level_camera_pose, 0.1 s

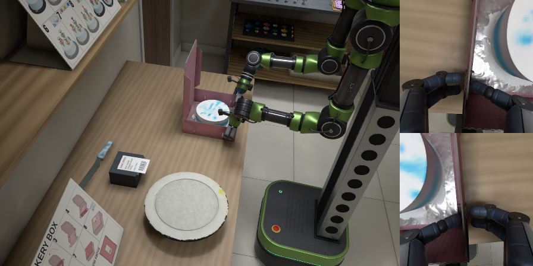R 240 1183 1533, -25 97 6, 20 -1 98, 15, tips 0 -18 127, 12 14 130, -12 14 130. L 188 1182 1287, -25 97 5, 20 0 98, 15, tips 0 17 129, 12 -15 130, -12 -15 130. Base. Camera 1221, 4 68 74, 100 -5 0
R560796633475597506520499598015t500500500i500500500m500500500 L547796572475597505520500598015t500500500i500500500m500500500 B500500500

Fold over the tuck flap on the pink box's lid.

R560796633475597506520499598018t500500502i500503500m500503500 L547796572475597505520500598019t500502500i500498500m500498500
